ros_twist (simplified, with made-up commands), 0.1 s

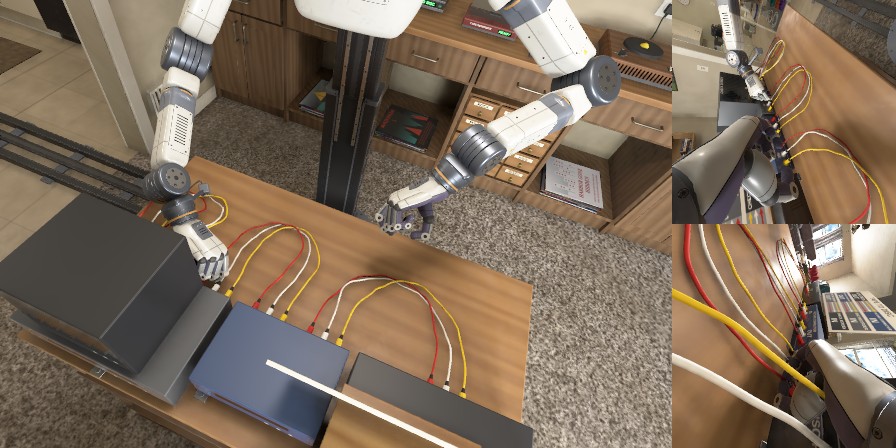R 597 -126 821, 54 4 -84, 8 99 10, 0, tips 18 38 105, 19 52 107, 6 45 63, -10 43 56, -22 41 51. L 436 243 963, 52 14 -84, -11 99 10, 18, tips 16 -24 107, 17 -70 108, 6 -44 75, -10 -40 66, -22 -39 59. Camera 916 187 1572, -60 -10 -79, -30 95 10

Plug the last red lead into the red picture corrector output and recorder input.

right_twist: {linear: {x: -0.013, y: -0.001, z: -0.002}, angular: {x: 0.00, y: 0.00, z: 0.00}}
right_gripper: {position: 0.000}
right_thumb: {thumb_x: 0.000, thumb_y: 0.000, thumb_z: 0.000}
right_index: {index_x: 0.000, index_y: 0.000, index_z: 0.000}
right_middle: {middle_x: 0.000, middle_y: 0.000, middle_z: 0.000}
right_ring: {ring_x: 0.000, ring_y: 0.000, ring_z: 0.000}
right_little: {little_x: 0.000, little_y: 0.000, little_z: 0.000}
left_twist: {linear: {x: 0.000, y: 0.000, z: 0.000}, angular: {x: 0.00, y: 0.00, z: 0.00}}
left_gripper: {position: 0.018}
left_thumb: {thumb_x: 0.000, thumb_y: 0.000, thumb_z: 0.000}
left_index: {index_x: 0.000, index_y: 0.000, index_z: 0.000}
left_middle: {middle_x: 0.000, middle_y: 0.000, middle_z: 0.000}
left_ring: {ring_x: 0.000, ring_y: 0.000, ring_z: 0.000}
left_little: {little_x: 0.000, little_y: 0.000, little_z: 0.000}
